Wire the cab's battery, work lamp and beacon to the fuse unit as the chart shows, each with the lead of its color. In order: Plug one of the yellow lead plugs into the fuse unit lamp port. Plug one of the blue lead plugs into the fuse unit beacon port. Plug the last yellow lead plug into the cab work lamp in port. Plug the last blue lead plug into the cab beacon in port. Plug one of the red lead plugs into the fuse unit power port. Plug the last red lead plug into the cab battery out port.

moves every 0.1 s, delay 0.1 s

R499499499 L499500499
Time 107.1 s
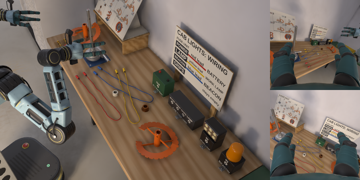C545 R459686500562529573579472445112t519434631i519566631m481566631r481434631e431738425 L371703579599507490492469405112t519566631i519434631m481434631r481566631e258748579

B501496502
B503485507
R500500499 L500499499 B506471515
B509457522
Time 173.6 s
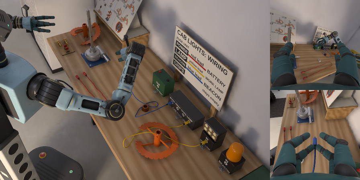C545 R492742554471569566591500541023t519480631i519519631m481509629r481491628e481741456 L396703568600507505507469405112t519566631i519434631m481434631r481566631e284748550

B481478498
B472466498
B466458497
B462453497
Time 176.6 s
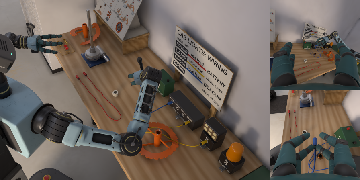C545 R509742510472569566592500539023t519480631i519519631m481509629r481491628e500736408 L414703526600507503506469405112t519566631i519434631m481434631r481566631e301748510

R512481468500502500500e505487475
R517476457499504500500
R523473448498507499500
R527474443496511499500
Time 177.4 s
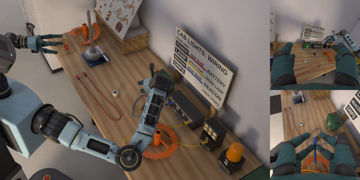C545 R524730482485573567598500522023t519480631i519519631m481509629r481491628e501725387 L414703526600507503505469405112t519566631i519434631m481434631r481566631e301748510

R542498444496522499500
R545503444497523500500
R547507445498523500500
R548509445499524500500
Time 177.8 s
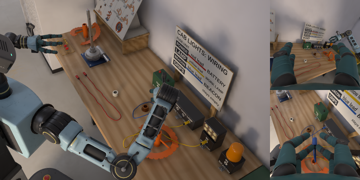C545 R538729466500575566600500499023t519480631i519519631m481509629r481491628e497729380 L414703526600507503505469405112t519566631i519434631m481434631r481566631e301748510

R548512446501524500500
R548513447503524499500
R546516448504524498500
R545517448506525497500
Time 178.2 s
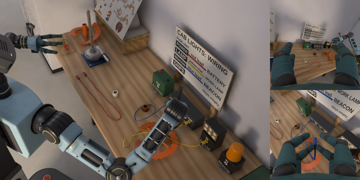C545 R553732449517573566597501475023t519480631i519519631m481509629r481491628e493735378 L414703526600507503505469405112t519566631i519434631m481434631r481566631e301748510

R542519450507525496500
R540521452508525495500
R537528454509524494500e479526497
R536535455509523493500
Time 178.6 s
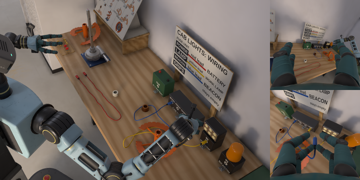C545 R567738435536567565587500451023t519480631i519519631m481509629r481491628e489743377 L414703526600507503506469405112t519566631i519434631m481434631r481566631e301748510

R534542455510522492500
R532548456510521491500
R530553458510520490500
R528556461509519489500
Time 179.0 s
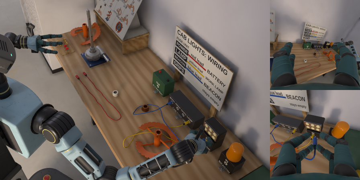C545 R579750422555556562574501433023t519480631i519519631m481509629r481491628e481751377 L414703526600507503506469405112t519566631i519434631m481434631r481566631e301748510

R526558463509519488500
R525559466509519488500
R524554473508518488500
R522547482507516489500
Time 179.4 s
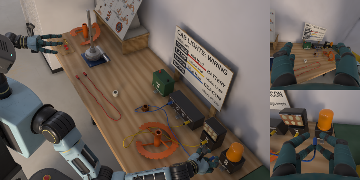C545 R589767410572542555560501420023t519480631i519519631m481509629r481491628e475760381 L414703526600507503506469405112t519566631i519434631m481434631r481566631e301748510

R521534495505512492500
R519523504
R514512507
hold
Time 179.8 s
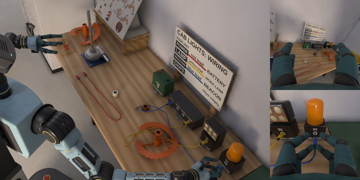C545 R596777408581532548551501414023t519480631i519519631m481509629r481491628e474763388 L414703526600507504506469405112t519566631i519434631m481434631r481566631e301748510

hold
hold
R499500500
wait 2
R501498501500501499500
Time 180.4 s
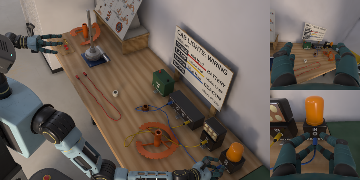C545 R597779409582532547550501413023t519480631i519519631m481509629r481491628e476762390 L414703526600507504506469405112t519566631i519434631m481434631r481566631e301748510

R503496502
R504496502
R504496502500500499500
R503498502
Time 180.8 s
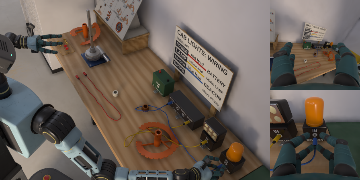C545 R598778410583532547549500413023t519480631i519519631m481509629r481491629e476762390 L414703526600507504506469405112t519566631i519434631m481434631r481566631e301748510

R501498501501500499500
hold
hold
R499499500
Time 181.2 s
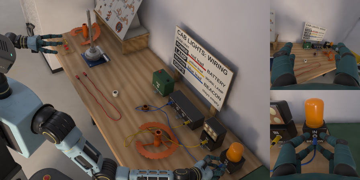C545 R599778410583531547549500413023t519480631i519519631m481509629r481491629e477761391 L414703526600507504506469405112t519566631i519434631m481434631r481566631e301748510

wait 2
R500499501
R501498502
R502498502
R501499501
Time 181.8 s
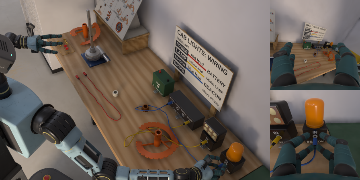C545 R599778411583531547549501413023t519480631i519519631m481509629r481491629e477761391 L414703526600507504506469405112t519566631i519434631m481434631r481566631e301748510

R501500501
R501501501
hold
R501501500
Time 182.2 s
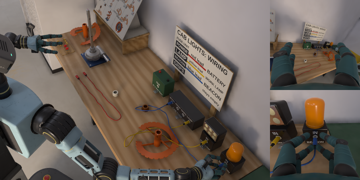C545 R600778411583531547549500413023t519480631i519519631m481509629r481491629e478761391 L414703526600507504506469405112t519566631i519434631m481434631r481566631e301748510

R501500500
R501500501
R502499501
R503499501
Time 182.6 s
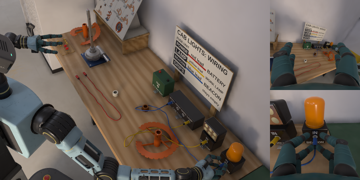C545 R601779412583531547549501413023t519480631i519519631m481509629r481491628e479761392 L414703526600507504506469405112t519566631i519434631m481434631r481566631e301748510

R505498501
R506498502
R507498503
R508499504
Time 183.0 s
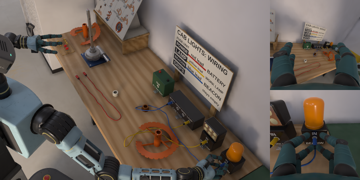C545 R602778412583531547549501413023t519480631i519519631m481509629r481491628e480760392 L414703526600507503505469405112t519566631i519434631m481434631r481566631e301748510

R508500505
R508500505
Rr500515493
Rr500515493
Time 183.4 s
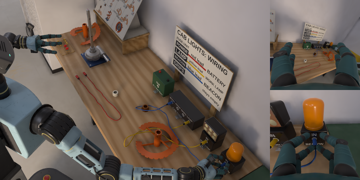C545 R603778412583531547549500413023t519480631i519519631m481509628r481492627e481758393 L413703526600507503505469405112t519566631i519434631m481434631r481566631e301748510

R504501503
R501501501
R498501500
R497501499
R497500499
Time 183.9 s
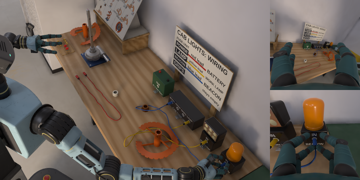C545 R603778412583531547549500413023t519480631i519519631m481509628r481492627e481759392 L413703526600507504506469405112t519566631i519434631m481434631r481566631e301748510

R498499499500500499500
hold
hold
hold
Rr500516492
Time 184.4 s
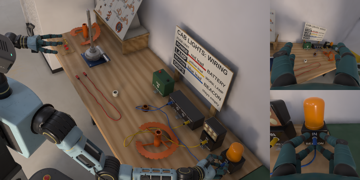C545 R602778412583531547549500413023t519480631i519519631m481509628r481491628e480759392 L414703526600507504506469405112t519566631i519434631m481434631r481566631e301748510

hold
R498499501
hold
R500499502
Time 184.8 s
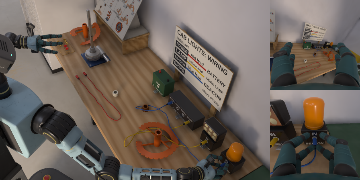C545 R602778412583531547549500413023t519480631i519519631m481509628r481492628e480760392 L414703526600507504506469405112t519566631i519434631m481434631r481566631e301748510

R502499503
R504499503
R506499504
R508499505
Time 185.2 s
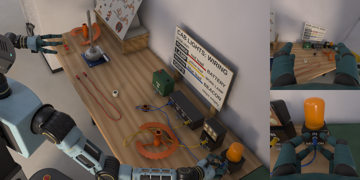C545 R602778412583531547549500413023t519480631i519519631m481509628r481492628e480759392 L414703526600507503505469405112t519566631i519434631m481434631r481566631e301748510

R509499505
R508500505
hold
R502499502
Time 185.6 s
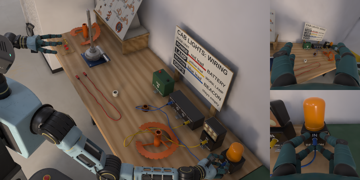C545 R603778413583531547549500413023t519480631i519519631m481509628r481492628e482758393 L413703526600507503505469405112t519566631i519434631m481434631r481566631e301748510

R499499500
R496500498
R494500497
hold
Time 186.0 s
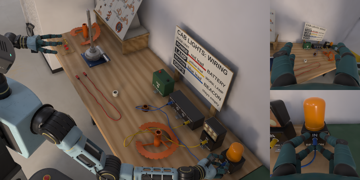C545 R603778413583531547549500413023t519480631i519519631m481509628r481492628e481759393 L414703526600507504506469405112t519566631i519434631m481434631r481566631e301748510

R495499498
R496498498
hold
hold
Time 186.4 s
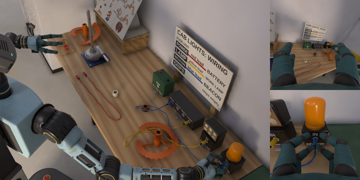C545 R602778413583531547549500413023t519480631i519519631m481509629r481492628e480760393 L414703526600507504506469405112t519566631i519434631m481434631r481566631e301748510

Rt500498500i500503500m500505501r500494501
Rm500518503r500482503
Rm500520503r500480503
Ri500501500m500513502r500487502
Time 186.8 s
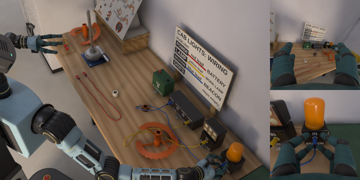C545 R602778412583531547549500413027t519478631i519522631m481517630r481483630e480760392 L414703526600507503506469405112t519566631i519434631m481434631r481566631e301748510

R498498500m500503500r500498500
R493491500m500498500
R485483500m500497500r500503500
R472474506498496503500
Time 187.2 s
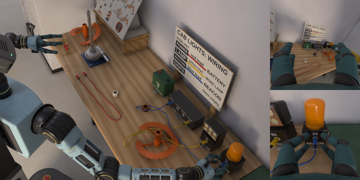C545 R601777412583531547549500413028t519478631i519522631m481524631r481476631e479760392 L414703526600507503506469405112t519566631i519434631m481434631r481566631e301748510

R461468515496492506500
R452467526494488510500
R448469534492485512500e485502479
R445474540491484513500e490499481
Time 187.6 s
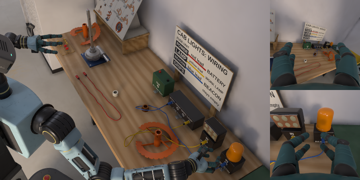C545 R589768417577538551556500417028t519478631i519522631m481522631r481478631e473763388 L414703526600507503506469405112t519566631i519434631m481434631r481566631e301748510

R445477544491483513500e494497483
R444481547491483512500
R445483549491483511500
R445485550491483509500
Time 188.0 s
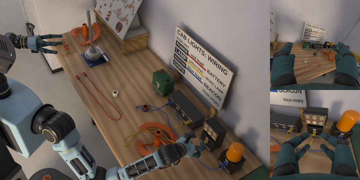C545 R572762430562553558569500427028t519478631i519522631m481522631r481478631e470763382 L414703526600507504506469405112t519566631i519434631m481434631r481566631e301748510

R445487550491483508500
R445488551492483507500
R445490551493483507500
R446491552493483506500
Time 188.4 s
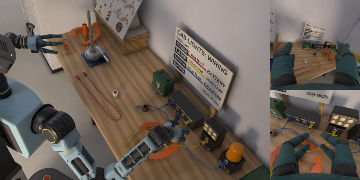C545 R555758446547563562580499440028t519478631i519522631m481522631r481478631e470762381 L414703526600507504506469405112t519566631i519434631m481434631r481566631e301748510

R446492552494483505500
R446493552494484504500e514493506
R446494552495484503500
R446494552496484502500
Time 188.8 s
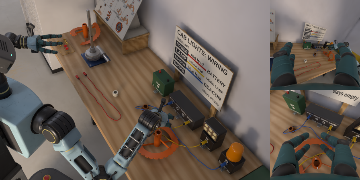C545 R538756462533570564589499454028t519478631i519522631m481522631r481478631e473761383 L414703526600507504506469405112t519566631i519434631m481434631r481566631e301748510

R445496551497483502500
R446496552498483502500
R446497552499484502500
R446498552500484501500
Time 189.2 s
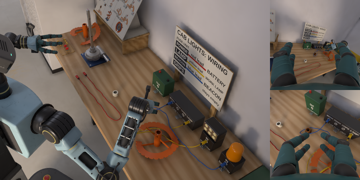C545 R521755478521573565595499470028t519478631i519522631m481522631r481478631e478760387 L414703526600507504506469405112t519566631i519434631m481434631r481566631e301748510

R445499552500484500500
R445500552501483500500
R446500552502483500500
R446501552504483500500
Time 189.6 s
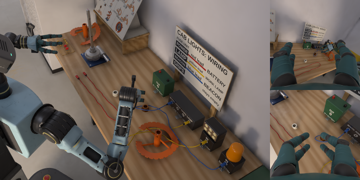C545 R504755494510573568599499486028t519478631i519522631m481522631r481478631e481759396 L414703526600507504506469405112t519566631i519434631m481434631r481566631e301748510

R446502552505484500500
R446504552505484500500
R446504552506484501500
R447506552507483501500
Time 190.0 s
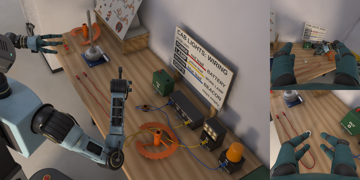C545 R487756511499570571600499503028t519478631i519522631m481522631r481478631e481760407 L414703526600507504506469405112t519566631i519434631m481434631r481566631e301748510

R447507552509483501500
R447509551510483501500
R447510551511483502500
R448512551511483503500
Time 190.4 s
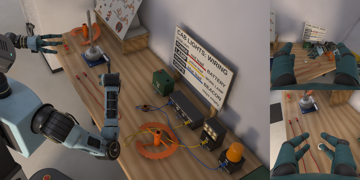C545 R470758527485564575598500520028t519478631i519522631m481522631r481478631e477762419 L414703526600507504506469405112t519566631i519434631m481434631r481566631e301748510

R448515551512483504500
R449518551514483505500
R450521550515483505500
R452526550516483506500
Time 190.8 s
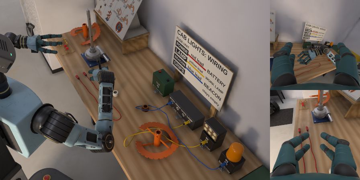C545 R453763543468554578592501538028t519478631i519522631m481522631r481478631e470764429 L414703526600507504506469405112t519566631i519434631m481434631r481566631e301748510

R455531548516483507500
R461535543515485507500
R468539536512487507500
R478537526508492505500
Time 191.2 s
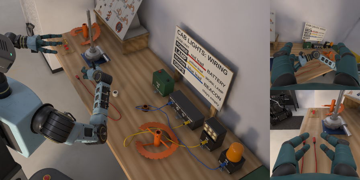C545 R439772558450538577584500555028t519478631i519522631m481522631r481478631e462763438 L413703526600507504506469405112t519566631i519434631m481434631r481566631e301748510

R485532517
R493522509
R497512504501500500500
hold
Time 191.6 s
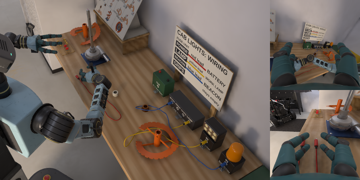C545 R434782564444532576581500559028t519478631i519522631m481522631r481478631e456761445 L413703526600507504506469405112t519566631i519434631m481434631r481566631e301748510

hold
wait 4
R502498498
hold
hold
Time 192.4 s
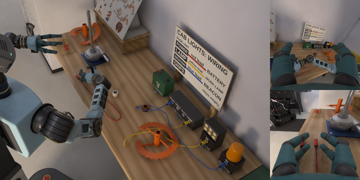C545 R434782564444532576581500559028t519478631i519522631m481522631r481478631e455761446 L413703526600507503506469405112t519566631i519434631m481434631r481566631e301748510

hold
hold
R499505502t500503499i500496499m500496499r500504499
R498510505500501500500t500508498i500488497m500488497r500512497
R497512506t500504499i500495499m500494499r500505499
